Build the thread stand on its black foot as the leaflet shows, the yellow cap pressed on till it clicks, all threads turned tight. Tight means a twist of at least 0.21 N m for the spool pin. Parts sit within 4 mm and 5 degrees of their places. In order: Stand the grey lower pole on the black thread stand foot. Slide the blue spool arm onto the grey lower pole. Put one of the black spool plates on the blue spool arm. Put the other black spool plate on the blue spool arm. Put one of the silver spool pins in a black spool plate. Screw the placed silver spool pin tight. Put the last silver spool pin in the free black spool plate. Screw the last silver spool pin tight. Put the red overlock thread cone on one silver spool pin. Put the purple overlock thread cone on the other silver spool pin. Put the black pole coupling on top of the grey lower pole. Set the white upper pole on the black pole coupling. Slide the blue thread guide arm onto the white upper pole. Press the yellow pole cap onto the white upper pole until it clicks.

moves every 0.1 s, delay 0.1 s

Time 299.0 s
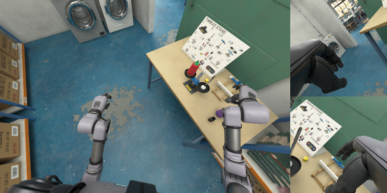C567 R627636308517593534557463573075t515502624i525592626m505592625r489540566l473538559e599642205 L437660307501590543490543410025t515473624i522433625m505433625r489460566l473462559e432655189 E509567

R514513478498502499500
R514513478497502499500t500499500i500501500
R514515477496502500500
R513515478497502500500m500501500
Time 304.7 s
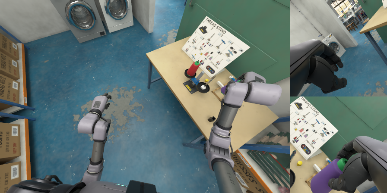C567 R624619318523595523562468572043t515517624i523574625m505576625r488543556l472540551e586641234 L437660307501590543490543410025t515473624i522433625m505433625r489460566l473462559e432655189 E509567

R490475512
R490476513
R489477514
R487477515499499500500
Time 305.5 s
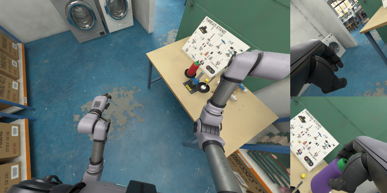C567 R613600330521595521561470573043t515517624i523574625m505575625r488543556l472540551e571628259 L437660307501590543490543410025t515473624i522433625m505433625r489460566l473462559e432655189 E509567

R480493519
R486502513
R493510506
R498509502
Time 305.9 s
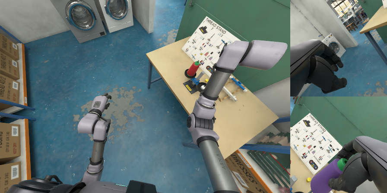C566 R606598337521596521561471574043t515517624i523574625m505575625r488543556l472540551e563623265 L437660307501590543490543410025t515473624i522433625m505433625r489460566l473462559e432655189 E509567

hold
R500500500500500500500
hold
hold
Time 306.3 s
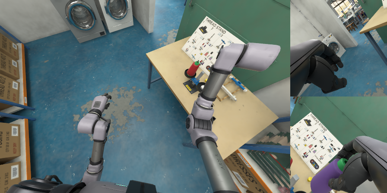C567 R605600337521596520561471574043t515517624i523574625m505575625r488543556l472540551e561624264 L437660307501590543490543410025t515473624i522433625m505433625r489460566l473462559e432655189 E509567

hold
R500508501499500501500
R500517501498500501500
R499526500498500501500
R499532500
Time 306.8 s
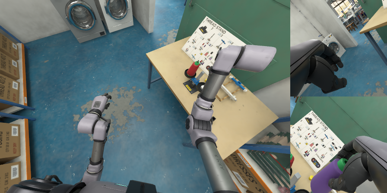C567 R605604337520596519561473575043t515517624i523574625m505575625r488543556l472540551e561626263 L437660307501590543490543410025t515473624i522433625m505433625r489460566l473462559e432655189 E509567

R500536500
R501539499
R501540498
R500538499
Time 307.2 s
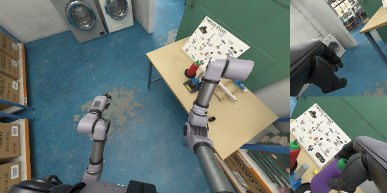C567 R605620337519596518561474575043t515517624i523574625m505575625r488543556l472540551e560635255 L437660307501590543490543410025t515473624i522433625m505433625r489460566l473462559e432655189 E509567

R500533499
R500525499
R501518500
R501515500
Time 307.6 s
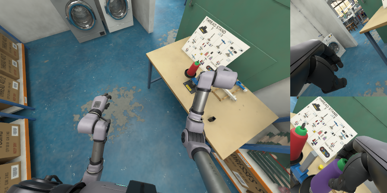C567 R605634337519596518561474575043t515517624i523574625m505575625r488543556l472540551e559641248 L437660307501590543490543410025t515473624i522433625m505433625r489460566l473462559e432655189 E509567

R501511499500500501500
R501509498
R502508498501500501500
R502507499502500501500
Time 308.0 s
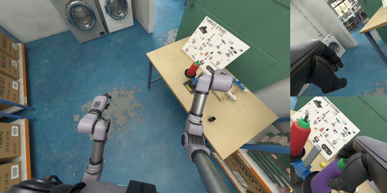C567 R606640336518597518561474575043t515517624i523574625m505575625r488543556l472540551e560643245 L437660307501590543490543410025t515473624i522433625m505433625r489460566l473462559e432655189 E509567

R501504499
hold
hold
Rt503525495i499490499m500486496
Rt501508499i500497500m500495499
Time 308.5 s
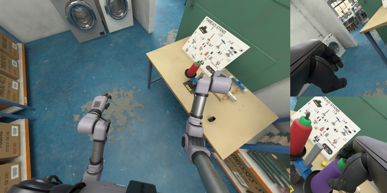C567 R606642336518596520562474574043t515517624i523574625m505576625r488543556l472540551e560644243 L437660307501590543490543410025t515473624i522433625m505433625r489460566l473462559e432655189 E509567

Rt500499500i500501500m500501500
hold
Ri500501500m500501500
Rt500500499i500501500
Rt500498500i500503500m500503500
Rt500494500i501507500m500507500r500499503l500499502
Ri501507500r500499505l500499504
Rt500497500i500504500m500503500r500499505l500499504
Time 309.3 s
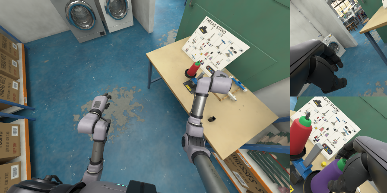C567 R606642336518596520562474574053t515512624i523579625m505581626r488542556l472540551e560644243 L437660307501590543490543410025t515473624i522433625m505433625r489460566l473462559e432655189 E509567

Rr500499505l500499505
Rt500501500r500499505l500499504
Rr500499504l500499503
Rl500499502
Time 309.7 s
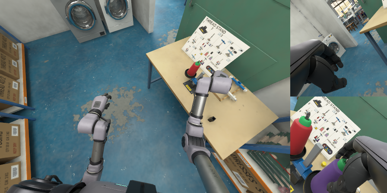C567 R606642336518596520562474574059t515509624i524583625m505584626r489541564l473538557e560644243 L437660307501590543490543410025t515473624i522433625m505433625r489460566l473462559e432655189 E509567

hold
R500499500t500499500i500502500m500501500
R500494499t500498500m500502500
R499487499m500501500
R499479499t500497500i500503500m500503500
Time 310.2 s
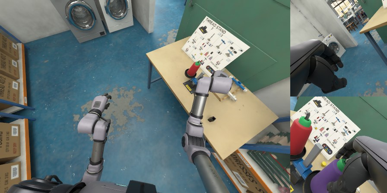C567 R606641336518596520562474574060t515509624i524585625m505585626r489540566l473537559e560644243 L437660307501590543490543410025t515473624i522433625m505433625r489460566l473462559e432655189 E509567

R498472498i500502500
R499467496
R501467494t501500500i500499500m500499500
R507480489499501500500
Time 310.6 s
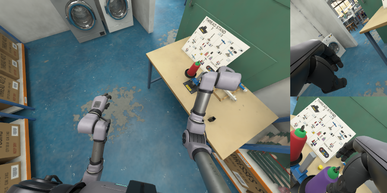C567 R606629334518596520561473574065t515507624i524587625m505587626r489540566l473537559e561640248 L437660307501590543490543410025t515473624i522433625m505433625r489460566l473462559e432655189 E509567

R512494484499502501500t500501500
R514506480499503501500i500499500
R512512479t500502500i500499500m500499500
R509515479499502501500t500504500i500498500m500498499
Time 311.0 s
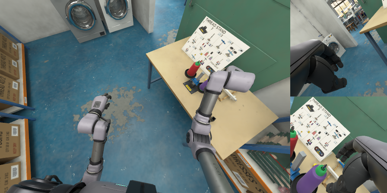C567 R610625328517597518564475573064t515507624i524586625m505586626r489540566l473537559e566640247 L437661307501590543490543410025t515473624i522433625m505433625r489460566l473462559e432655189 E509567

R507516480t500501500
R506517480499502502500t500503500i500498500m500498500
R505518480t500501500
R504518481499501502500t500504500i500498500m500498500
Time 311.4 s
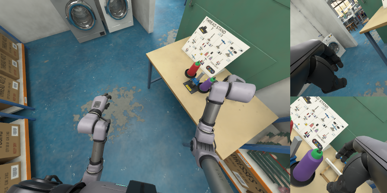C567 R613632319516597517566477571059t515510624i524584625m505584625r489540566l473537559e572646236 L437660307501590543490543410025t515473624i522433625m505433625r489460566l473462559e432655189 E509567

R504518480499502502500t500501500i500499500m500499500
R504517480499502502500
R504517481498502503500i500499500m500499500
R504517481498502503500
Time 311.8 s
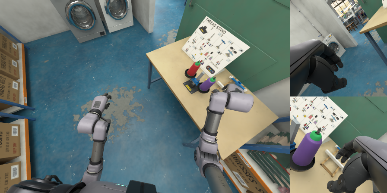C567 R615640310514598515568479570055t515512624i524582625m505583625r489540566l473537559e576649225 L437660307501590543490543410025t515473624i522433625m505433625r489460566l473462559e432655189 E509567

R505517480498502503500t500501500i500498500m500499500
R505516480497502503500t500504500m500499500
R505516480497502504500t500509500i500496500m500496500r500500498l500500498
R505516481497503504500t500501500i500499500m500499500r500500501l500501500
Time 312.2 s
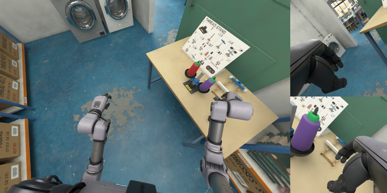C567 R617647301510599512572485568053t515513624i524581625m505582625r489540566l473537559e582650213 L437660307501590543490543410025t515473624i522433625m505433625r489460566l473462559e432655189 E509567

R505516480496503504500m500499500r500500501l500500501
R505516479496503503500l500500501
R505516479496503503500
R503517479496503503500
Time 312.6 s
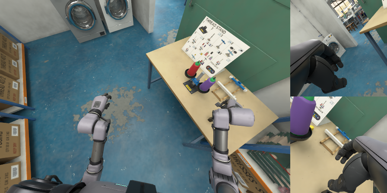C567 R619655292505600506575492565050t515515624i523580625m505580625r489540566l473538560e589649202 L437660307501590543490543410025t515473624i522433625m505433625r489460566l473462559e432655189 E509567

R502519480497503503500
R502523483497502503500
R502526487498502502500
R501524494
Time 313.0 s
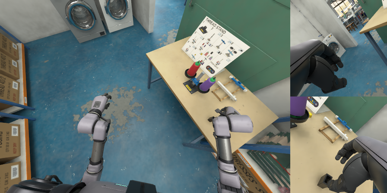C567 R620664283500600501578499563050t515514624i523580625m505580625r489540566l473538559e594646191 L437660307501590543490543410025t515473624i522433625m505433625r489460566l473462559e432655189 E509567

R499521498
R499513500
R500504500
R501501500499500500500
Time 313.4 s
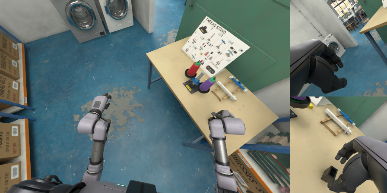C567 R620672281500600500579500562050t515514624i523580625m505580625r489540566l473538559e591648188 L437660307501590543490543410025t515473624i522433625m505433625r489460566l473462559e432655189 E509567

hold
hold
hold
R500507500501500500500i500499500
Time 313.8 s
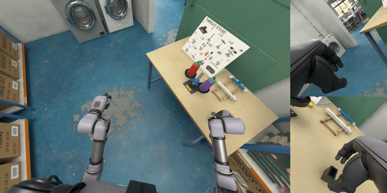C567 R620672281500600499579500562050t515514624i523580625m505580625r489540566l473538559e590648188 L437660307501590543490543410025t515473624i522433625m505433625r489460566l473462559e432655189 E509567

R500513500t500502500m500498500
R499514500t500504500
R500513500t500510499i500496500m500496499r500500498l500500498
R500512500t500502500i500497500m500498500r500499500l500500501
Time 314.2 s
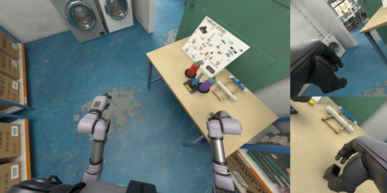C567 R620677281500600500579500562048t515516624i523579625m505578625r489540566l473538559e588649187 L437660307501590543490543410025t515473624i522433625m505433625r489460566l473462559e432655189 E509567

R500511500t500506499i500496499m500496499r500500499l500500499
R500506500t500496500i500500501m500500501r500500501l500500501
R500502500i500501500
hold
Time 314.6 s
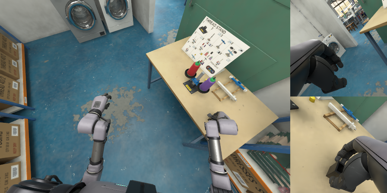C567 R620681281500600500579500562038t515521624i523575625m505575625r489540565l473538559e586650187 L437660307501590543490543410025t515473624i522433625m505433625r489460566l473462559e432655189 E509567

Rt500501501i500497500m500498500
Rt500506500i499494500m500494499
Rt500509500i499491500m500491500
Rt500511500i499490500m500490500
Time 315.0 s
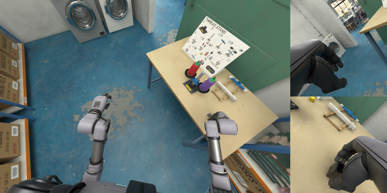C567 R620681281500600500579500562038t515520624i523573625m505573625r489540566l473538560e586650187 L437660307501590543490543410025t515473624i522433625m505433625r489460566l473462559e432655189 E509567

Rt500511500i499490500m500490500
Rt500499500i500499500m500499500
Rt501511496i500495498m500495497r500500499l500500499
Rt503524492i499490496m500490495r500500497l500500497
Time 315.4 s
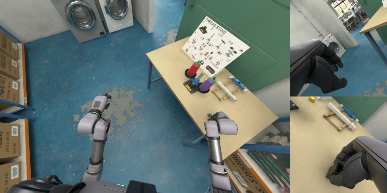C567 R620681281500600500579500562026t515525625i522566626m505566626r489540566l473538560e586650187 L437660307501590543490543410025t515473624i522433625m505433625r489460566l473462559e432655189 E509567

Rt503531488i499486495m500486494
Rr500500497l500500497
Rt503530489i499484495m500485494r500500497
Rr500500497l500500498
